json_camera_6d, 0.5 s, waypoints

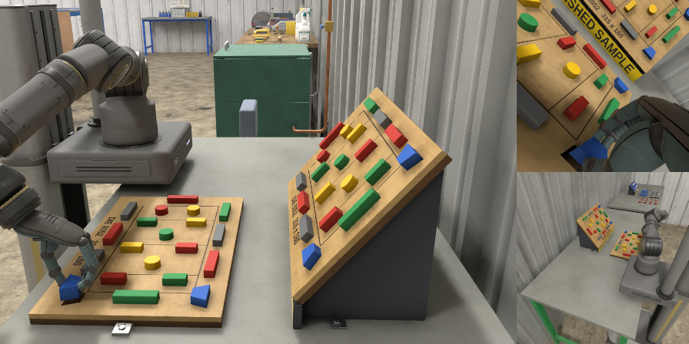R -268 155 702, 2 94 34, 100 0 -5, 18, tips 12 24 104, 17 55 105, 4 55 104. Base. Camera 433, -1 -94 -34
{"arm": {"position": [-0.268, 0.155, 0.702], "rotation": [0.044, -0.340, 0.939, 0.999, 0.000, -0.047], "gripper": 0.018, "thumb": [0.012, 0.024, 0.104], "index": [0.017, 0.055, 0.105], "middle": [0.004, 0.055, 0.104]}, "base": [0.000, 0.000, 0.000]}

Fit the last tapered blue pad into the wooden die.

{"arm": {"position": [-0.269, 0.158, 0.707], "rotation": [0.052, -0.358, 0.932, 0.998, -0.014, -0.061], "gripper": 0.003, "thumb": [0.013, 0.037, 0.100], "index": [0.017, 0.047, 0.102], "middle": [0.004, 0.051, 0.103]}, "base": [0.000, 0.000, 0.000]}
